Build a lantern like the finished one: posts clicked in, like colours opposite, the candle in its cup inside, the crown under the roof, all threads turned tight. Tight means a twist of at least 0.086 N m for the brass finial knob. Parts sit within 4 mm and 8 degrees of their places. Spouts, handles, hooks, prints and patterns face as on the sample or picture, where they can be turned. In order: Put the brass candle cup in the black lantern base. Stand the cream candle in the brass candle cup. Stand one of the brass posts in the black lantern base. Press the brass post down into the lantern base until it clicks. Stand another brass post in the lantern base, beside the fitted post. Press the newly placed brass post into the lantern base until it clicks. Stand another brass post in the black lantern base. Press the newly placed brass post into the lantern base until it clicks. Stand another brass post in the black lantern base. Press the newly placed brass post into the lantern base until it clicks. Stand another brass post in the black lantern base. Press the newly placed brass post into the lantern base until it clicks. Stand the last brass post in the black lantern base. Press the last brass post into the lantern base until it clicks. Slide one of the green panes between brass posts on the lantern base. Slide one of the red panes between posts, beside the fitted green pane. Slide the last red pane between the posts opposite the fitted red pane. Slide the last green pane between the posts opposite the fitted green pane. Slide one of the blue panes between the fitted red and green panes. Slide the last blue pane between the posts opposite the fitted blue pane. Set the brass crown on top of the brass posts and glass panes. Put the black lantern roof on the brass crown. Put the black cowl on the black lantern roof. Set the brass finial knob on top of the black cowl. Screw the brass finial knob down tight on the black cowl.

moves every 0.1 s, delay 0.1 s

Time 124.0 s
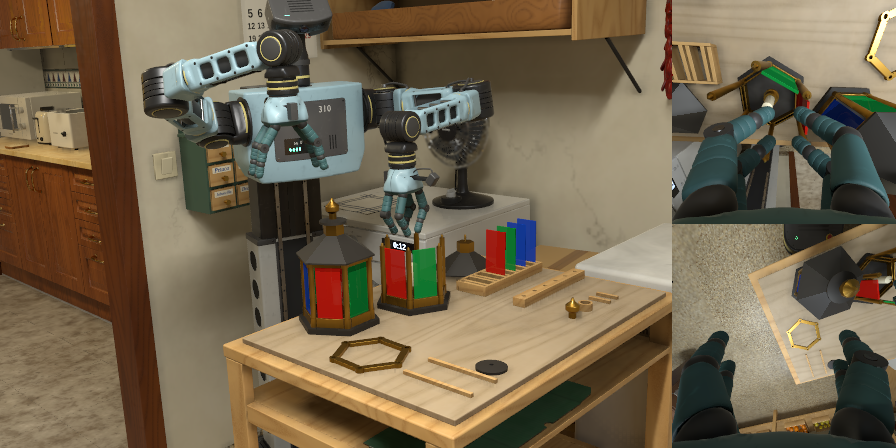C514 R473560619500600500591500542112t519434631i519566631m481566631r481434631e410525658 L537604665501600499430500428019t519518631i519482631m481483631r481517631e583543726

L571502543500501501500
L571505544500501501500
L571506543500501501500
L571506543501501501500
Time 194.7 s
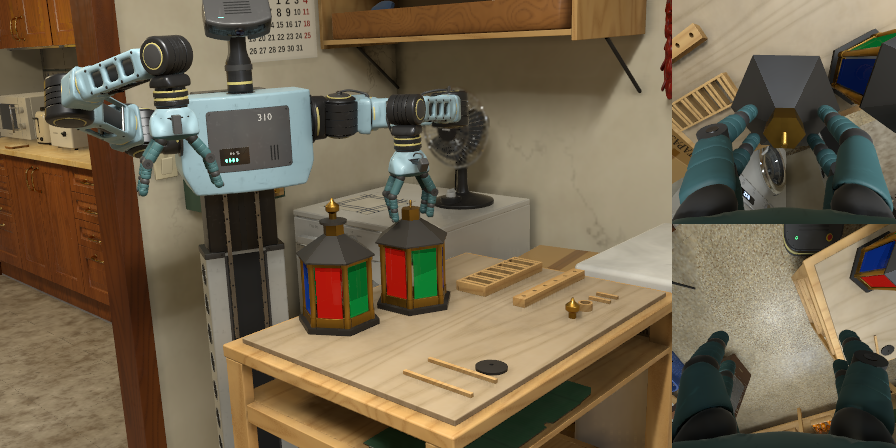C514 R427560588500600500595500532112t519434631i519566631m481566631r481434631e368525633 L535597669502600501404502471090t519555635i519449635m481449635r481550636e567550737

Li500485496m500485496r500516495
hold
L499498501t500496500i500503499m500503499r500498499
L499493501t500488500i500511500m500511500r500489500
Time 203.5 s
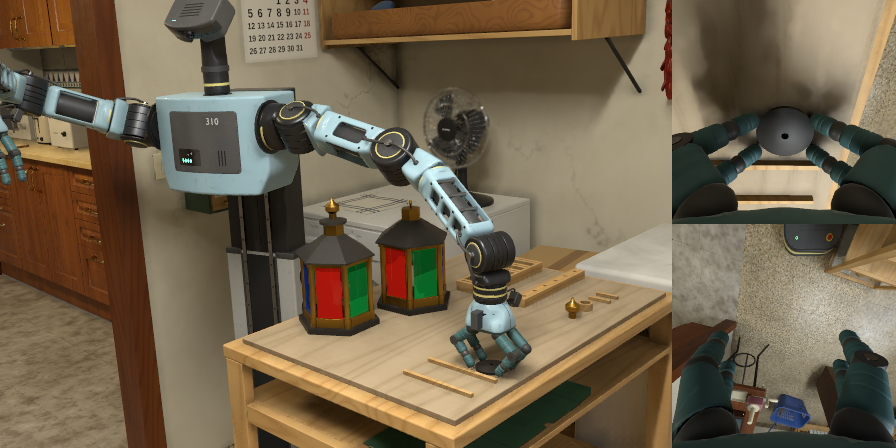C514 R322560638500600500587500451112t519434631i519566631m481566631r481434631e316525712 L561651576500600499570500428045t519531615i519469614m481469615r481531615e527562636

Li500499501
hold
Lt500496496i500504496m500504496r500496496
L500503501
hold
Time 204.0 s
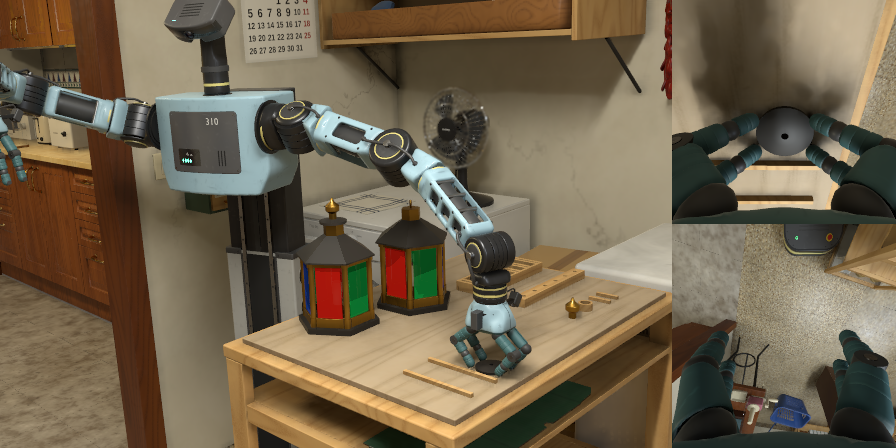C514 R322560638500600500587500451112t519434631i519566631m481566631r481434631e316525712 L561651576500600500570500428044t519530614i519470614m481470614r481530614e527562635

Lt500499500i500501500m500501500r500499500
Lt500498499i500504499m500503499r500497499
Lt500497499i500505499m500505499r500495499
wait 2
L500500501
L500499501
hold
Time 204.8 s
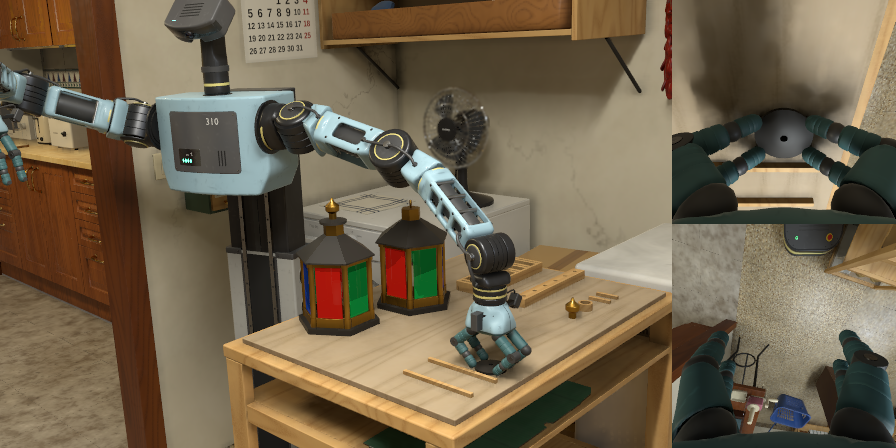C514 R322560638500600500587500451112t519434631i519566631m481566631r481434631e316525712 L561652576500600500570500428037t519526611i519473612m481473612r481526612e527562635

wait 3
L500500501
Lt500498499i500505498m500504498r500496498
L500499501t500497498i500505497m500505497r500495497
Li500506497
L499498501t500496498i500507497m500506497r500494497
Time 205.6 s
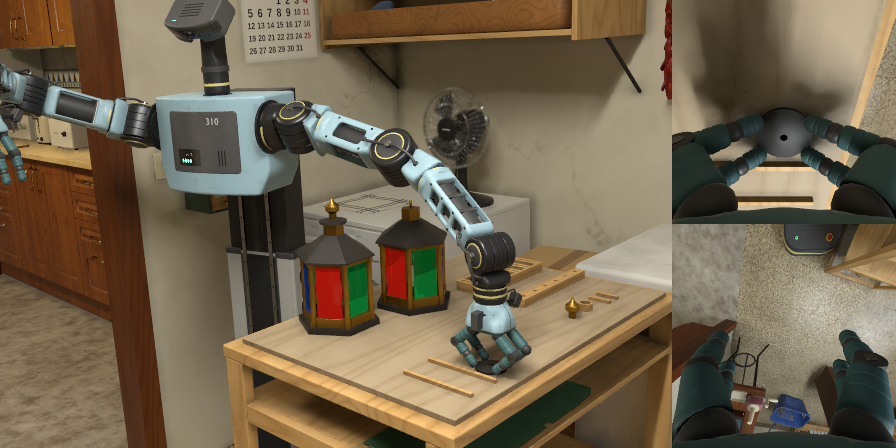C514 R322560638500600500587500451112t519434631i519566631m481566631r481434631e316525712 L561651576500600500570500428035t519525610i519474611m481475611r481525611e527562636

L499496501
L499494502
L499490502
L500486502
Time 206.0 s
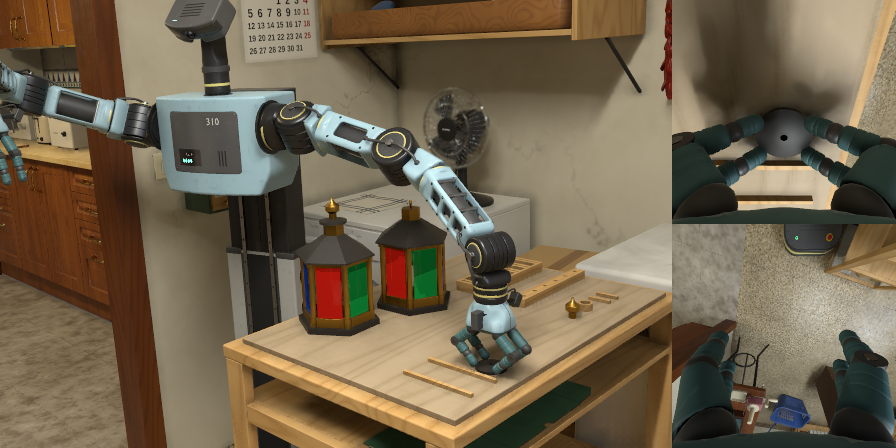C514 R323560638500600500587500451112t519434631i519566631m481566631r481434631e316525712 L561651576500600500569500428034t519525610i519474611m481475611r481525611e528561636

L500481501
L500472501
L499459501
L499455502
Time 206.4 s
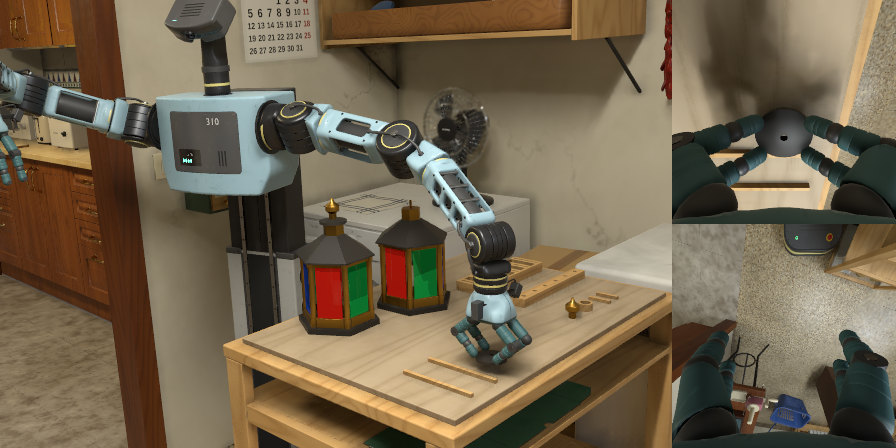C514 R323560638500600500587500451112t519434631i519566631m481566631r481434631e316525712 L561644575500600500570500428034t519525610i519474611m481475611r481525611e532556640

L499460503t500495498i500508496m500507497r500493496
L500472503r500492496
hold
hold
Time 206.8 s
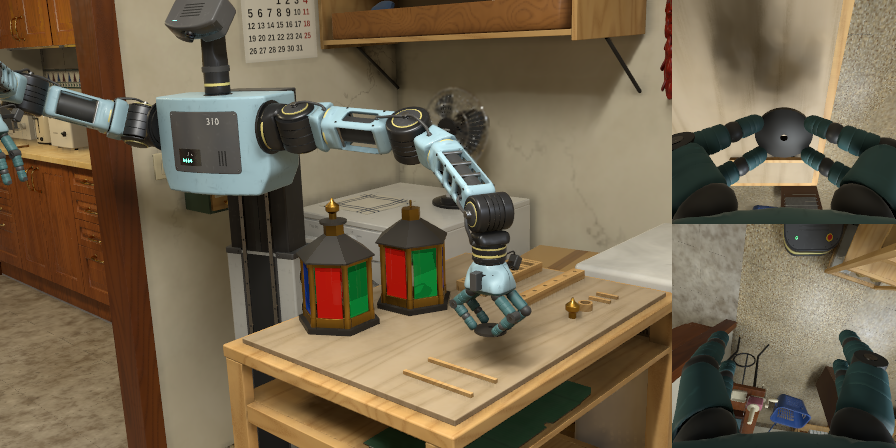C514 R323560638500600500587500451112t519434631i519566631m481566631r481434631e316525712 L561632576500600499570499428034t519525610i519474611m481475611r481525611e535552644

hold
L499498501
hold
B499500501
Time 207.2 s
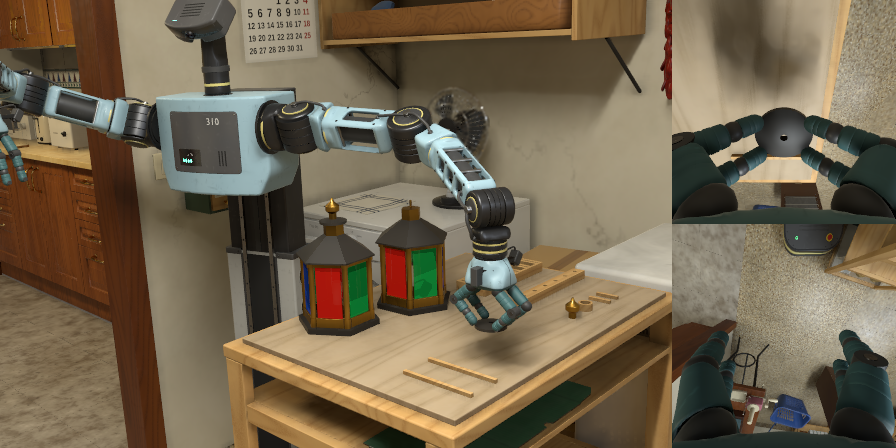C514 R323560638500600500587500451112t519434631i519566631m481566631r481434631e316525712 L561631576500600500570500428034t519525610i519474611m481475611r481525611e535552644

B493503508
B482509522
L502500503500499500500 B468514538
B456519552
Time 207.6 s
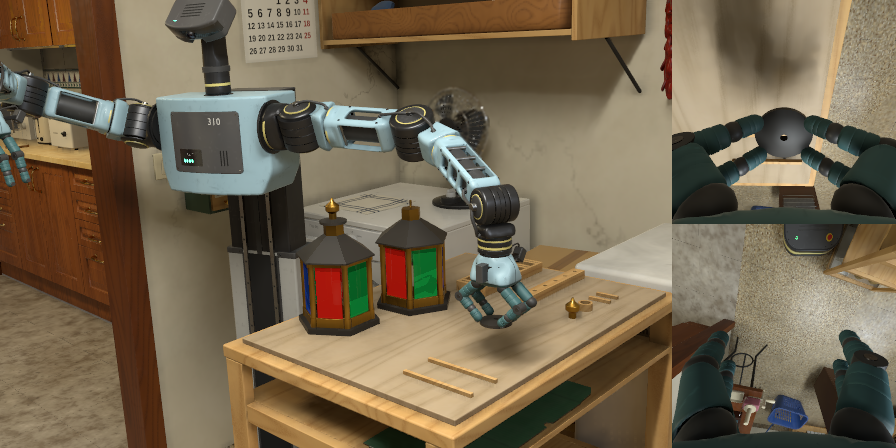C514 R326561636501600500588500453112t519434631i519566631m481566631r481434631e319525711 L566630581501600500571500430034t519525610i519474611m481475611r481525611e540552649

B448522562
B443523567
B442523568
B446522564
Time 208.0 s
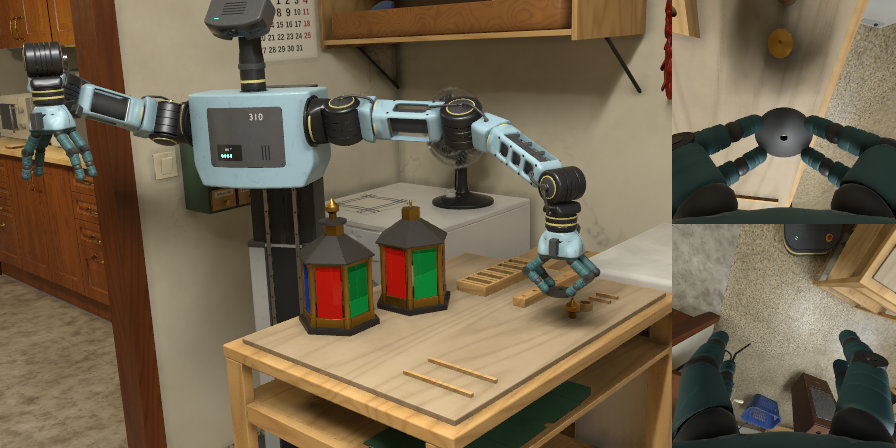C514 R368560635500600500596500472112t519434631i519566631m481566631r481434631e347525706 L614631627500600500584500446034t519525610i519474611m481475611r481525611e576551694

B453520557
B462516546
B474511531
B488505515
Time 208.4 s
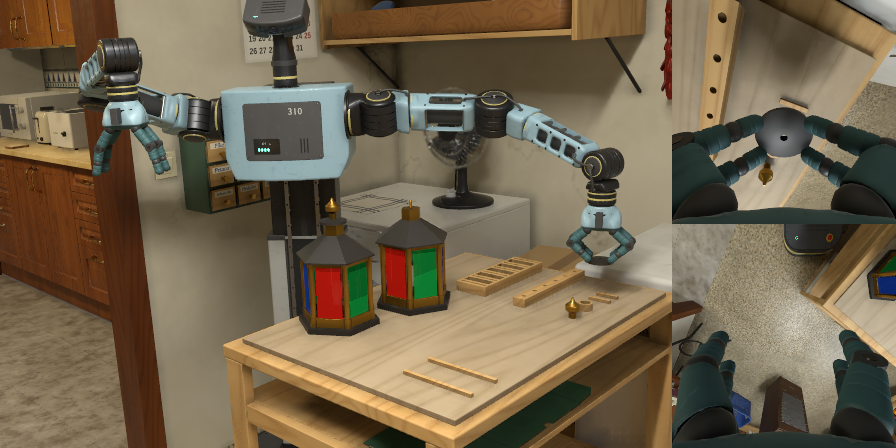C514 R396560639500600500599500486112t519434631i519566631m481566631r481434631e363525705 L640631666500600500591500459034t519525610i519474611m481475611r481525611e591552720

hold
hold
hold
hold
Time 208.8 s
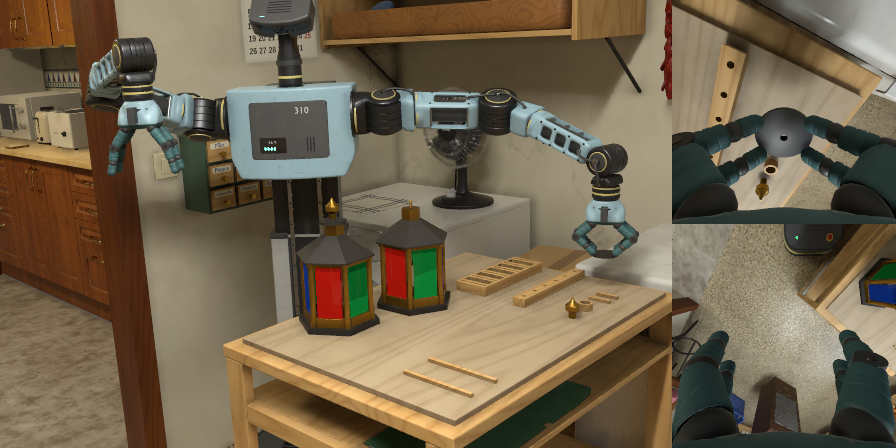C514 R399560639500600500599500488112t519434631i519566631m481566631r481434631e366525705 L644631673500600500592500461034t519525610i519474611m481475611r481525611e594551727

hold
hold
hold
hold
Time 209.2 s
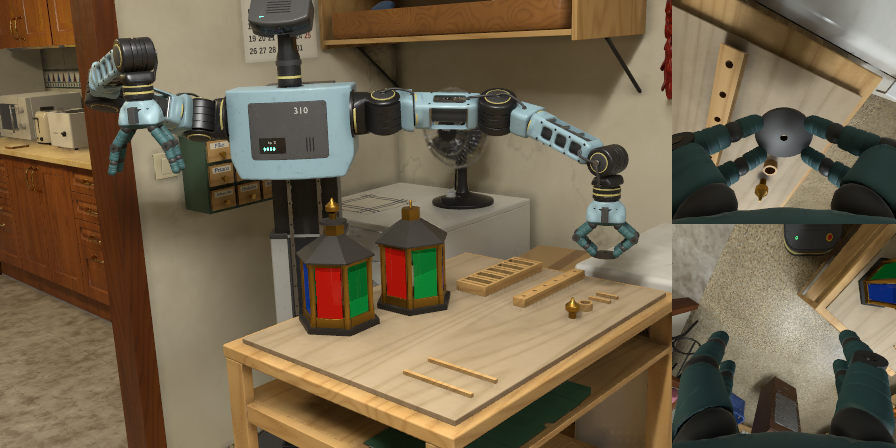C514 R401560639500600500599500488112t519434631i519566631m481566631r481434631e366525705 L644631673500600500592500461034t519525610i519474611m481475611r481525611e594552726

hold
hold
L500499502
hold
